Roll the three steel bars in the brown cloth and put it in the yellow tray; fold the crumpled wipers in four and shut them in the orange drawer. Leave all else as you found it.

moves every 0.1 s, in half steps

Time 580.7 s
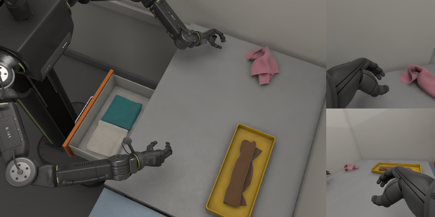C562 R497792369523561576597495475030t513518605i520560605m506561605r492534556l482533550e391756332 L564810499572567482460519411022t513478605i520443606m506443606r492466556l482467550e471759533

R486476495516490504500e503490497
R489480497513492503500e504494499
R491484498511494501500e504496499
R494488500
hold
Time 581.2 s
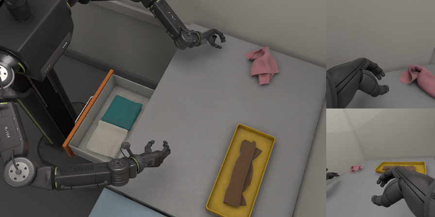C562 R495788368517554583598500480030t513518605i520560605m506561605r492534556l482533550e391755332 L564810499572567482459519411022t513478605i520443606m506443606r492466556l482467550e471759533

hold
hold
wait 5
B503500500
B511502500
B523505500
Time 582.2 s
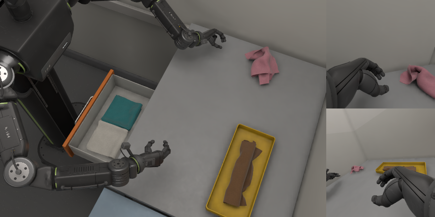C562 R495787368516553583598500481030t513518605i520560605m506561605r492534556l482533550e392755331 L565809499572567482460520411022t513478605i520443606m506443606r492466556l482467550e473759533

B535507500
B543508500
B546508499
B543508499
B536506500
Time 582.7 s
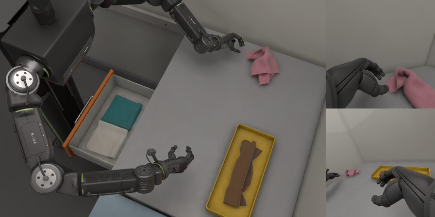C562 R515788363516553583598500481030t513518605i520560605m506561605r492534556l482533550e412755326 L585811494572567482459519411022t513478605i520443606m506443606r492466556l482467550e493759527

B524504500
B511502500
hold
hold
hold
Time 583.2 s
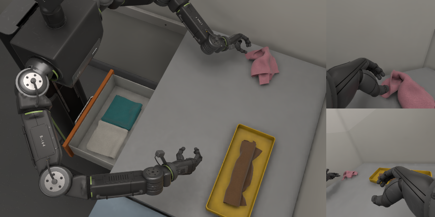C562 R522787362516553583598500481030t513518605i520560605m506561605r492534556l482533550e418754324 L592810492572567482459519411022t513478605i520443606m506443606r492466556l482467550e499759527

hold
hold
hold
hold
hold
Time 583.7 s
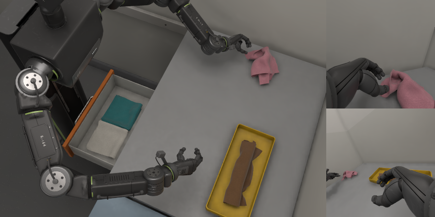C562 R523788361516553583598500481030t513518605i520560605m506561605r492534556l482533550e418755325 L592810492572567482459519411022t513478605i520443606m506443606r492466556l482467550e499759526

hold
hold
hold
L502504499498498499500
L504512499497498497500
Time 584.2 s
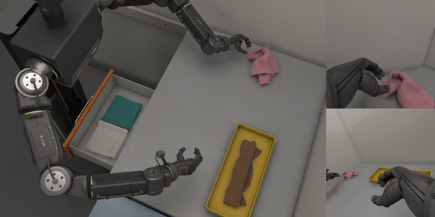C562 R523788361516553583598500481030t513518605i520560605m506561605r492534556l482533550e419755325 L592810492572567482459519411022t513478605i520443606m506443606r492466556l482467550e499759526

L510524499495494495500
L514534498492492494500
L520540498490490493500
L520540497489492491500e500542454
L516536498492492492500e496540457
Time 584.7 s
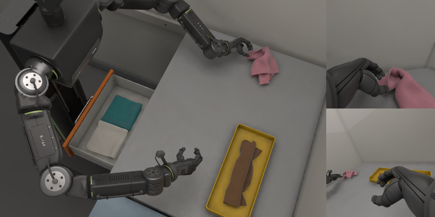C562 R523788361516553583598500481030t513518605i520560605m506561605r492534556l482533550e419755325 L596816492575564482464517408022t513478605i520443606m506443606r492466556l482467550e500764520

L510528499492494494500e495536466
L504518501
hold
hold
L498498501
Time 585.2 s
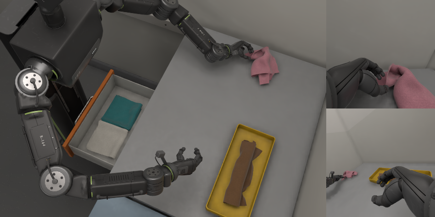C562 R523788361516553583598500481030t513518605i520560605m506561605r492534556l482533550e418755325 L598820492578560482467514406022t513478605i520443606m506443606r492466556l482467550e499768516

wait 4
L499498502
hold
hold
hold
L502500499
L506502498
L512506497e501514475
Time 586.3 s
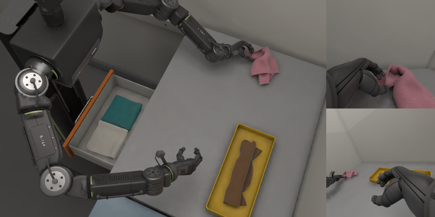C562 R523788361516553583598500481030t513518605i520560605m506561605r492534556l482533550e418755325 L599821492578560482467514406022t513478605i520443606m506443606r492466556l482467550e499768516

L515510496e501518466
L518514497
L519514495
L517512495
L513508496
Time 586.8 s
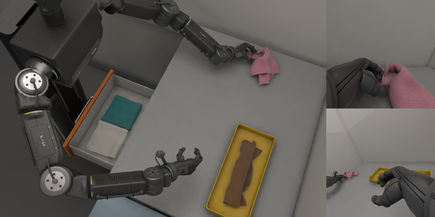C562 R523788361516553583598500481030t513518605i520560605m506561605r492534556l482533550e418755325 L603823491578560482467514406022t513478605i520443606m506443606r492466556l482467550e500771509

hold
hold
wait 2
Lt500496500i500504500m500504500
Lt500493500i500507500m500506500
hold
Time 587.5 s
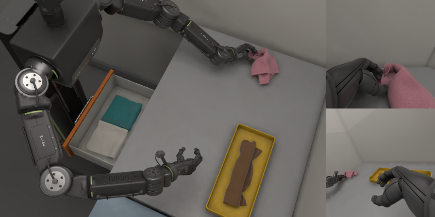C562 R523788361516553583598500481030t513518605i520560605m506561605r492534556l482533550e418755325 L604824491578560482467514406017t513475605i520446606m506446606r492466556l482467550e500771507

Lt500494499i500507499m500506499
Lt500494499i500507499m500506499
Li500507500m500506500
Lt500496500i500506500m500505500
Lt500496500i500506499m500505500
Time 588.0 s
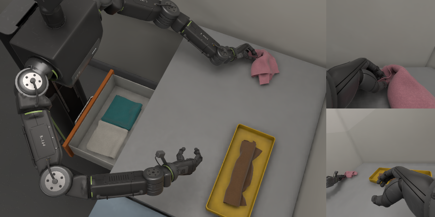C562 R523788361516553583598500481030t513518605i520560605m506561605r492534556l482533550e418755325 L604824491578560482467514406001t513468604i520454606m506454605r492466556l482467550e500771507

Lt500496500i500507498m500506500
Lt500495500m500506500
Lt500493499m499506499
Lt500492498i498502499m499504498r500500499
Lt501487495i497505498m499507496r500500498l500500498
Lt501485495i497506498m499508496r500500497
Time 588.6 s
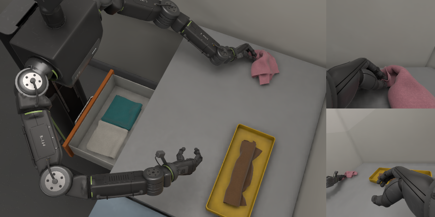C562 R523788361516553583598500481030t513518605i520560605m506561605r492534556l482533550e418755325 L604824491578560482467514406000t512468606i521458605m506458607r492466555l482467550e500771507

Ll501500498
Lr500500498l501500498
Lr500500498
Lr500500498l500500498
Lr500500498l500500498
Lr500500498
Lr500500498l500500498
Lr500500498
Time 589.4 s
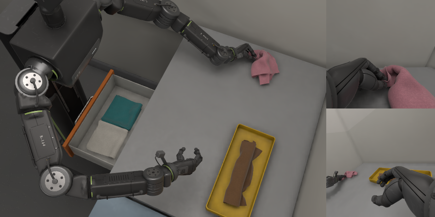C562 R523788361516553583598500481030t513518605i520560605m506561605r492534556l482533550e418755325 L604824491578560482467514406000t512468606i520459605m505459607r492467550l482467545e500771507

Ll500499498
Lr500499498
hold
Ll500499499
L496492499r499499499
L494486500502502501500
L491474498503506503500r499499500
L489466499504510505500r500499500
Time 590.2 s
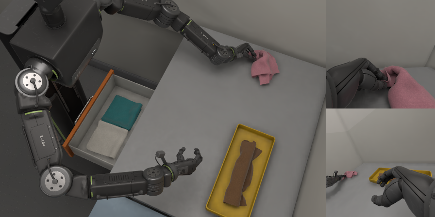C562 R523788361516553583598500481030t513518605i520560605m506561605r492534556l482533550e418755325 L603823490577561482467514407000t512468606i520459605m505459607r491465547l482465543e500770509

L487460499504512507500
L487456497504512507500
L487454497504512507500
L489456497504512507500
L489462499504510505500
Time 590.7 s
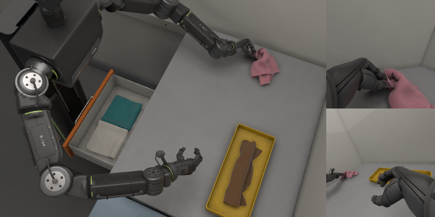C562 R523788361516553583598500481030t513518605i520560605m506561605r492534556l482533550e418755325 L601815490572565478459515410000t512468606i520459605m505459607r492464547l482465543e500766518

L491470498503508503500
hold
hold
hold
hold
hold
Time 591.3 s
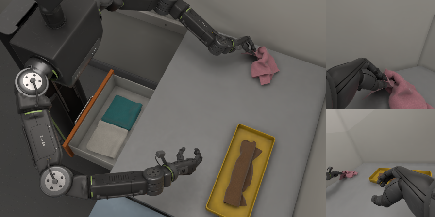C562 R523788361516553583598500481030t513518605i520560605m506561605r492534556l482533550e419755325 L600811489570567476455515412000t512468606i520459605m505459607r492464547l482465543e499765521

L495486497501504502500
L490474494503508503500
L484454488504514507500e503470526
L477440486507518509500
L474430480507522510500
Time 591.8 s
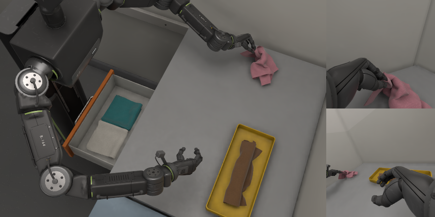C562 R523788361516553583598500481030t513518605i520560605m506561605r492534556l482533550e418755325 L598805487566570473449516416000t512468606i520459605m505459607r492464547l482465543e499761524

L472428481508522512500
L473426478508524512500
L473424478508524512500
L473424478508524512500
L473424478508524512500
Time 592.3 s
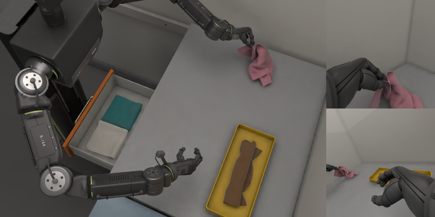C562 R523788361516553583598500481030t513518605i520560605m506561605r492534556l482533550e419755325 L592791483556576467435515426000t512468606i520459605m505459607r492464547l482465543e498753532

L473424476508524512500
L473426476508524512500
L471424469510526514500
L466424462514530515500e507464504
L464422454517532516500e513462496
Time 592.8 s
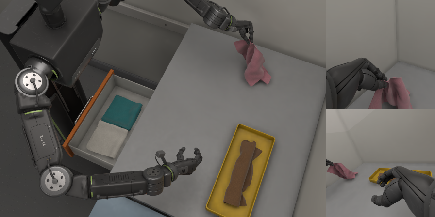C562 R523788361516553583598500481030t513518605i520560605m506561605r492534556l482533550e419755325 L587777477542583465422514439000t512468606i520459605m505459607r492464547l482465543e498747535

L463422450517532516500
L463422448517532516500
L462422444517532516500
L462422444517534516500
L462424444517534518500e527452470
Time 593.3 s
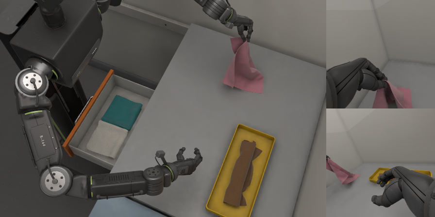C562 R523788361516553583598500481030t513518605i520560605m506561605r492534556l482533550e419755325 L579762467526591468409511459000t512468606i520459605m505459607r492464547l482465543e501740532

L462424444517534518500e525444470
L462422446517532516500e526430468
Re502500501 L462422444517532516500e523426464
L462424444517532516500e519416464
L461430440516532514500e516414460
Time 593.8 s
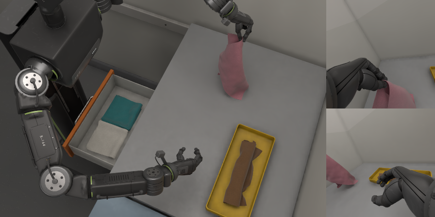C562 R523788361516553583598500481030t513518605i520560605m506561605r492534556l482533550e419755325 L572748456509596475402504481000t512468606i520459605m505459607r492464547l482465543e505728527

L459438437516530512500e513416457
L455450429515528508500e510420454
L454462424514526504500e509428450
L453470420513524501500e506428446
L452474418510524499500e503432445
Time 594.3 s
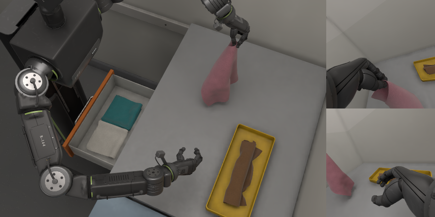C562 R523788361516553583598500481030t513518605i520560605m506561605r492534556l482533550e419754325 L563740442501599484400501499000t512468606i520459605m505458607r492464547l482465543e507712518

L452476416510522499500e500432442
L452476416510524499500e497432437
L451476414510524499500e493430431
L451476414510524499500e488430428
L450476416510522499500e483430426
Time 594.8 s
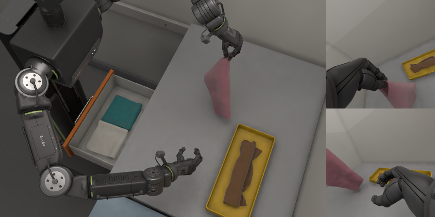C562 R523788361516553583598500481030t513518605i520560605m506561605r492534556l482533550e419754325 L554736425499600491401501515000t512468606i520459605m505458607r492464547l482465543e506699507

L450478416512522499500e479434423
L450476416512522497500e480446422
L452476418510522497500e487464423
L459480428508520498500e490478434
L468486445506516500500e489482447
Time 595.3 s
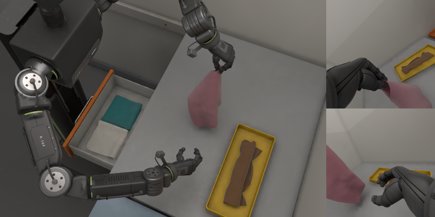C562 R522788361516553583598500481030t513518605i520560605m506561605r492534556l482533550e419754325 L545732409500600499404500529000t512468606i520459605m505458607r492464547l482465543e503688492

L478490467
L487494485502506499500
hold
hold
hold
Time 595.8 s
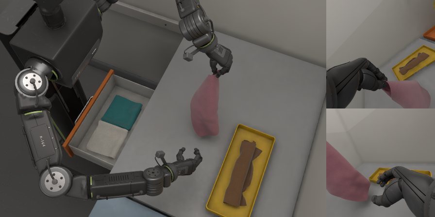C562 R522788361516553583598500481030t513518605i520560605m506561605r492534556l482533550e418754325 L543731406500600500405500533000t512468606i520459605m505458607r492464547l482465543e502686488

hold
hold
L499500504
hold
hold
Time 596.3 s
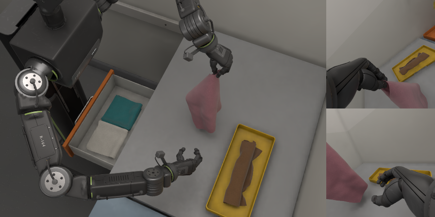C562 R522788361516553583598500481030t513518605i520560605m506561605r492534556l482533550e418754325 L543731406500600500405500533000t512468606i520459605m505458607r492464547l482465543e502687488

hold
hold
hold
hold
hold
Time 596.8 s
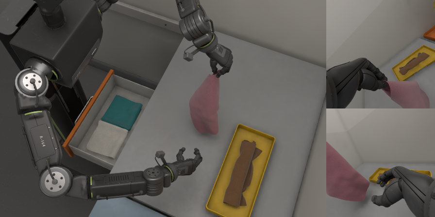C562 R523788361516553583598500481030t513518605i520560605m506561605r492534556l482533550e418754325 L543731406500600500405500533000t512468606i520459605m505458607r492464547l482465543e502687488

hold
hold
hold
hold
hold
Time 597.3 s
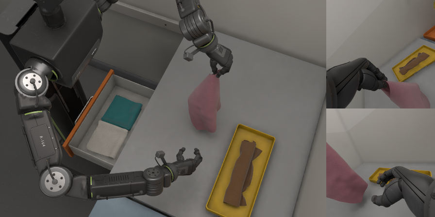C562 R523788361516553583598500481030t513518605i520560605m506561605r492534556l482533550e418754325 L543731406500600500405500533000t512468606i520459605m505458607r492464547l482465543e502687488

hold
B498500500
B488498500
B473495500
B458491500
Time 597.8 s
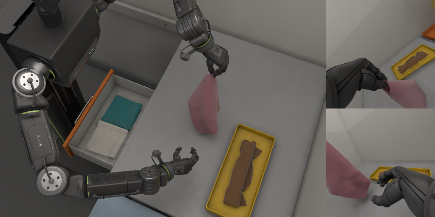C562 R517789363516553583598501481030t513518605i520560605m506561605r492534556l482533550e413754326 L539732408499600500405499533000t512468606i520459605m505458607r492464547l482465543e497686490

B450490499
L485492504 B449490499
B456492499
B470494500
B487497500
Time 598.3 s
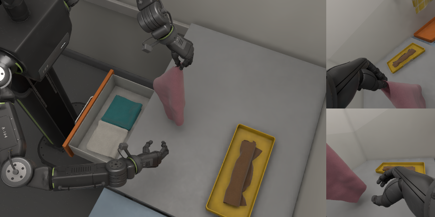C562 R493787368517553583598499481030t513518605i520560605m506561605r492534556l482533550e391755331 L514730413501600500406501533000t512468606i520459605m505458607r492464547l482465543e475687494

hold
hold
hold
hold
hold
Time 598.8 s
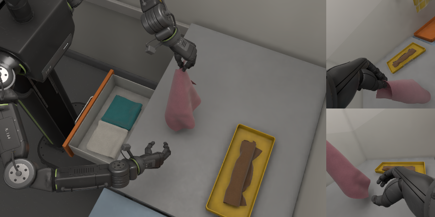C562 R495788367517553583598500480030t513518605i520560605m506561605r492534556l482533550e390754331 L516731413500600500406500533000t512468606i520459605m505458607r492464547l482465543e474687495

hold
hold
hold
hold
hold
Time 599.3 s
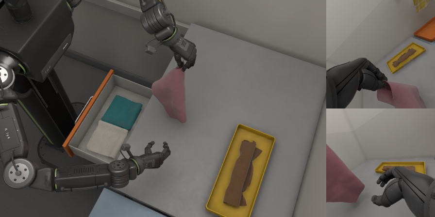C562 R495788367516553583598500481030t513518605i520560605m506561605r492534556l482533550e391755331 L516731412500600500406500533000t512468606i520459605m505458607r492464547l482465543e474687495

hold
L497498503
hold
hold
L499500502499508498500
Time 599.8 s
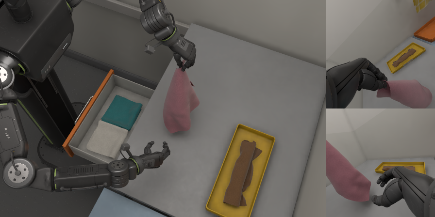C562 R495788367517553583598500481030t513518605i520560605m506561605r492534556l482533550e391754331 L516731412500600500406500533000t512468606i520459605m505458607r492464547l482465543e474687495

L497498503499516498500
L495498505499528496500
L495498505496538495500
L496500507496544493500
L498498507496546493500
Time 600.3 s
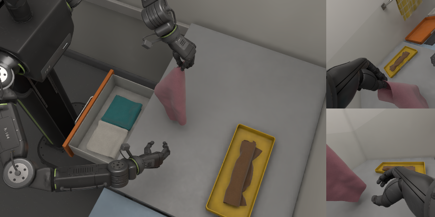C562 R495788367517553583598500481030t513518605i520560605m506561605r492534556l482533550e391754331 L515731413503600499415503552000t512468606i520459605m505458607r492464547l482465543e476689499

L498498507496548493500
L495498505496548493500
L495500505496548493500e511526530
L495498505496548493500
L497498505496550493500
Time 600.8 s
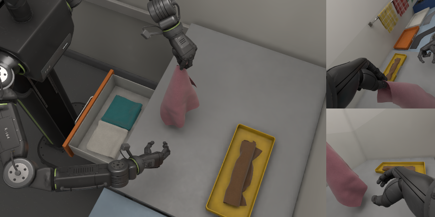C562 R495788367517553583598500481030t513518605i520560605m506561605r492534556l482533550e391754331 L515731413507600495436508576000t511469606i520459605m505458607r492464547l482465543e478694506

L497498505496550493500
L498498507496550493500
L496500507496548493500
L496500507496548493500
L495498505496548493500
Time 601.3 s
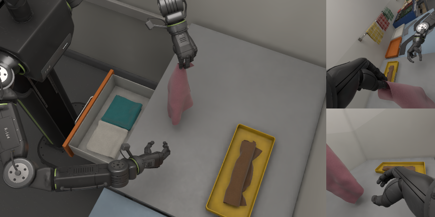C562 R495788367517553583598500481030t513518605i520560605m506561605r492534556l482533550e391754331 L515731414509599490465513593000t511469606i520460605m505458607r492464547l482465543e480701511

L497498505496548493500e511532503
L497500505496548493500
L497500505496550493500
L495500505496550493500
L495498505496550493500
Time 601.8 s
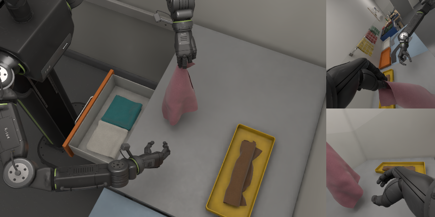C562 R495788367517553583598500481030t513518605i520560605m506561605r492534556l482533550e390755331 L515731414510598484498516599000t511469606i520460605m505458607r492464547l482465543e482707511

L495498505496548493500
L497498505496548493500
L497498505498548492500
L497500505498548492500e510516468
L495500505498548492500
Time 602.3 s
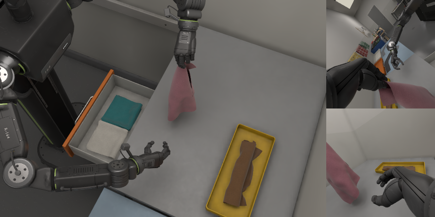C562 R495788367517553583598500481030t513518605i520560605m506561605r492534556l482533550e390754331 L515731415509597479531517594000t511469606i520460605m505458607r492464547l482465543e484712507

L495500504496542495500
L497498503497534497500
L497498503
L497498503499510498500
hold
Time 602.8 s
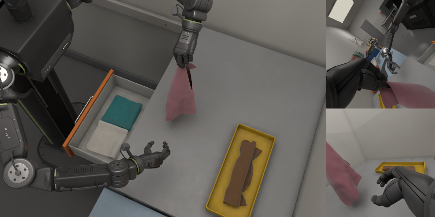C562 R495788367517553583598500481030t513518605i520560605m506561605r492534556l482533550e390754331 L514731415507597476547518586000t511469606i520460605m505458607r492464547l482465543e485714503

hold
hold
hold
hold
hold
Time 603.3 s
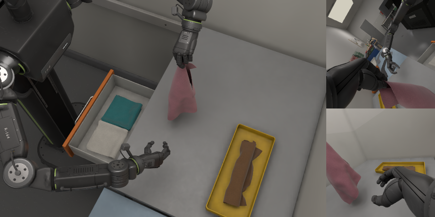C562 R495788367517553583598500481030t513518605i520560605m506561605r492534556l482533550e390754331 L514731415507597476548518586000t511469606i520460605m505458607r492464547l482465543e485714503

hold
hold
hold
hold
hold
